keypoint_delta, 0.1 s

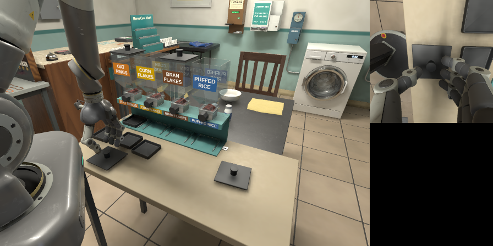R -297 439 635, 0 100 0, 49 0 87, 40, tips 0 -33 176, 30 30 178, 0 31 178, -30 30 178. Base. Camera 512, 0 48 88, 100 0 0

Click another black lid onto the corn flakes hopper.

R500518500498500496502500505t500500500i500500500m500500500r500500500
